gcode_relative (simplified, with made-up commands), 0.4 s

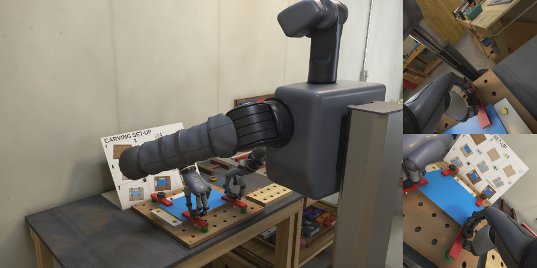R 415 -28 54, 0 1 -100, 97 24 0, 30, tips 16 24 124, 25 69 126, 6 69 125, -10 43 56, -22 42 51. L 389 171 54, 0 0 -100, 99 10 0, 31, tips 16 -23 125, 24 -68 125, 6 -69 125, -10 -42 56, -22 -42 51. Base. Camera -507 762 628, 79 -55 -26, -57 -82 0

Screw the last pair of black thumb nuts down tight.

T1 G91 G1 X0.1 Y0.6 Z-0.6 A-0.3 B0.0 C43.7 S35.5
T1 M100 (thumb) -0.3 -1.4 0.0
T1 M100 (index) 0.0 1.5 0.1
T1 M100 (middle) -0.1 1.3 0.1
T2 G91 G1 X-0.1 Y-0.3 Z0.2 A-0.2 B-0.1 C44.7 S34.2
T2 M100 (thumb) 0.3 1.1 0.1
